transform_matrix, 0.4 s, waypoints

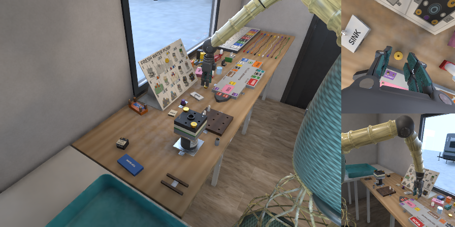R 781 -388 50, -1 0 -100, 25 -97 0, 42. Base. Camera 193 676 744, 50 -60 -63, -77 -64 0
matrix: 0.969 0.247 -0.010 0.781 0.247 -0.969 -0.002 -0.388 -0.010 0.000 -1.000 0.050; gripper: 0.042
base: 0.000 0.000 0.000

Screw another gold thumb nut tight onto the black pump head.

matrix: 0.969 0.247 -0.009 0.781 0.247 -0.969 -0.002 -0.388 -0.009 0.000 -1.000 0.028
